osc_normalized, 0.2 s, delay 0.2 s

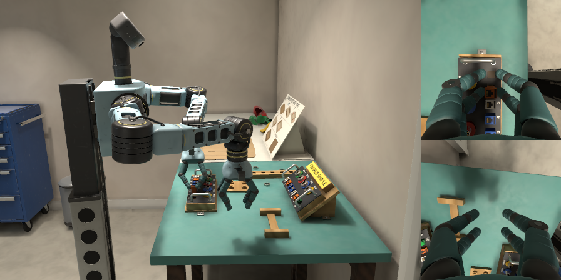R 364 -390 112, 0 0 -100, -99 11 0, 38, tips 18 -27 131, 19 27 131, -19 26 131, -19 -26 131. L 270 -140 77, -8 -41 -91, -98 20 0, 15, tips 19 15 131, 19 -16 131, -19 -17 131, -19 17 131. Base. Camera 115 -1324 561, 18 95 -26, 98 -19 -3

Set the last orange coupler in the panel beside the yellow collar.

[0.000, 0.000, 0.000, 0.000, 0.000, 0.000, 0.32, 0.000, 0.000, 0.000, 0.000, 0.000, 0.000, 0.000, 0.000, 0.000, 0.000, 0.000, 0.000, 0.000, 0.000, 0.000, 0.000, 0.000, 0.000, 0.73, 0.000, 0.000, 0.000, 0.000, 0.000, 0.000, 0.000, 0.011, -0.004, 0.000, -0.008, -0.004, 0.000, 0.000, 0.000]
